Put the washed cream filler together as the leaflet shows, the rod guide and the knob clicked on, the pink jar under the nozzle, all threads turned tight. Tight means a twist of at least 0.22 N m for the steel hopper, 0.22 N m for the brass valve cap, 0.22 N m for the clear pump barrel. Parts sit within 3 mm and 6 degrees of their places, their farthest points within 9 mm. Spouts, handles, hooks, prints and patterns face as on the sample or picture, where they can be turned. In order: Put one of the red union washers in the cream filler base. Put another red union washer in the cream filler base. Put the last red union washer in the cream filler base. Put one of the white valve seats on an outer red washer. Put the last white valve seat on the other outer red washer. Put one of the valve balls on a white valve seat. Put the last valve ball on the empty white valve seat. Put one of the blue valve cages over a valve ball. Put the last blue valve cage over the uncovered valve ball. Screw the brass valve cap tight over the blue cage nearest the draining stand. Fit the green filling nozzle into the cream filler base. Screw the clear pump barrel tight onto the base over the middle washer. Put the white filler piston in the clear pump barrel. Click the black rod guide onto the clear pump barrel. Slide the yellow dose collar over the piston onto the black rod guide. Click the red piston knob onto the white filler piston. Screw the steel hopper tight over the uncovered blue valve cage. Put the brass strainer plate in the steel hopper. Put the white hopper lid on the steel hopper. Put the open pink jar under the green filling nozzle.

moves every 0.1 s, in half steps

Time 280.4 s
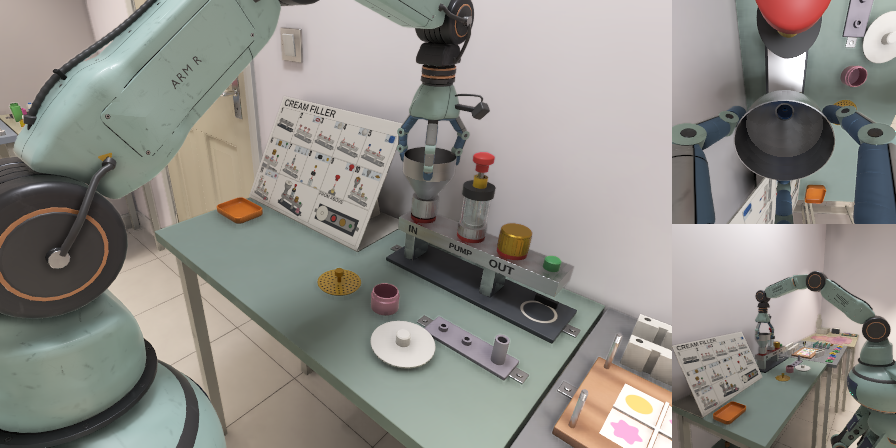C528 R545570451500600501402500481095t500444647i549527647m453527647e486487390

R498500499503610499500
R498500499500610500500
R498500499500612500500
R498500499502612501500
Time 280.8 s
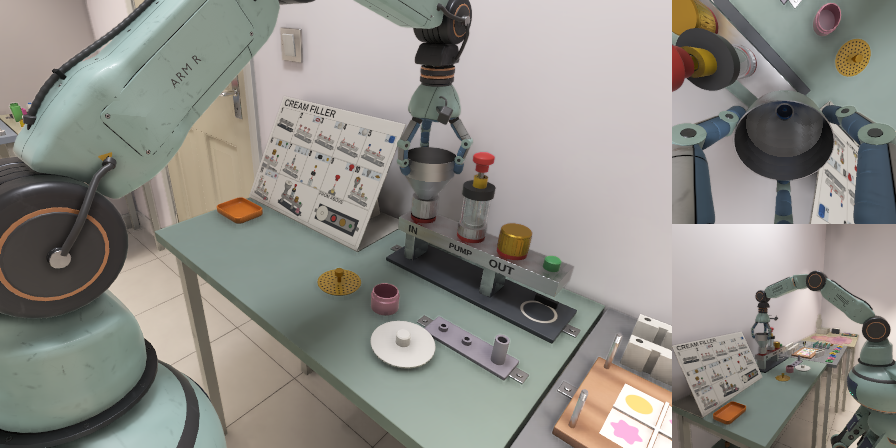C528 R545570451501600500419501559095t500444647i549527647m453526647e485486390

R497500501503614499500
R497500501500612500500
R497500501502612501500
R497500501503612499500
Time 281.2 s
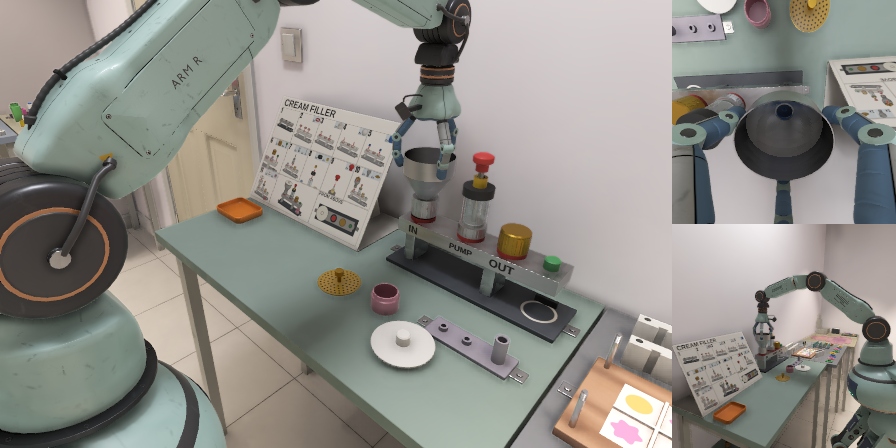C528 R545570451501600500489501599095t500444647i548528647m453526647e485487390

R497500501503614499500
R498500504502612501500
R498500504502612501500
R498500504501614498500
